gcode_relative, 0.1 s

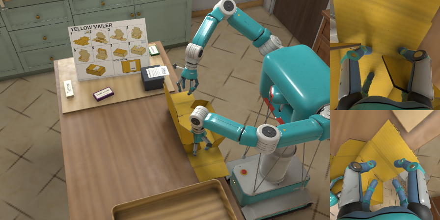R 536 -218 80, 24 22 -95, -97 1 -24, 55, tips 0 -34 123, 35 0 123, 0 34 123, -34 0 123. L 590 97 15, 0 0 -100, 50 87 0, 78, tips 0 45 123, 44 0 123, 0 -47 123, -46 0 123. Base. Camera 986 1001 1329, -18 -66 -73, -96 28 -2

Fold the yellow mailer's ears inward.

T1 G91 G1 X5.4 Y-5.3 Z2.2 A1.8 B2.3 C-10.3 S55.3
T2 G91 G1 X0.0 Y0.0 Z0.0 A0.0 B0.0 C0.0 S79.5
T2 M100 (middle) 0.0 1.0 1.0
